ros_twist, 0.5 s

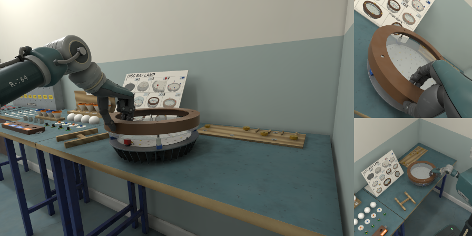R 485 -18 122, 14 11 -98, 94 29 16, 27, tips 15 26 124, 23 68 125, 6 67 125, -10 43 56, -22 42 51. Base. Camera 269 -568 249, 60 78 -21, 79 -62 -5

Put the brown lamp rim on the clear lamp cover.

twist: {linear: {x: 0.000, y: 0.002, z: -0.041}, angular: {x: 0.00, y: 0.00, z: -0.02}}
gripper: {position: 0.012}
thumb: {thumb_x: 0.000, thumb_y: 0.000, thumb_z: 0.000}
index: {index_x: 0.000, index_y: 0.000, index_z: 0.000}
middle: {middle_x: 0.000, middle_y: 0.000, middle_z: 0.000}
ring: {ring_x: 0.000, ring_y: 0.000, ring_z: 0.000}
little: {little_x: 0.000, little_y: 0.000, little_z: 0.000}
cmd_vel: {linear: {x: 0.000, y: 0.000}, angular: {z: 0.000}}
